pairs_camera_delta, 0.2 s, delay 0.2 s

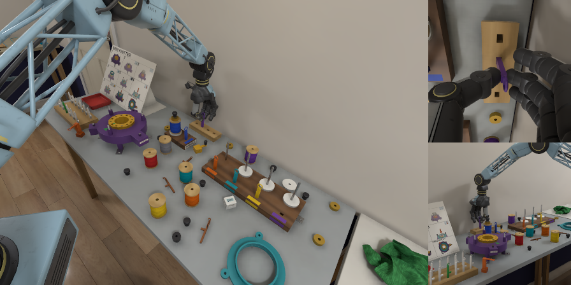R -58 -127 1038, -3 74 67, 65 -49 57, 3, tips 0 -9 173, 30 26 178, 0 17 176, -30 26 178. Base. Camera 645, 8 -77 -63

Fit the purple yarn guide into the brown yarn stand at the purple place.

position x=+24 y=-39 z=-72 grip=-3 thumb thumb_x=+0 thumb_y=+9 thumb_z=-4 index index_x=+0 index_y=+1 index_z=+1 middle middle_x=+0 middle_y=-13 middle_z=-5 ring ring_x=+0 ring_y=+0 ring_z=+0 | base forward=+0 left=+0 turn_left=+0.0
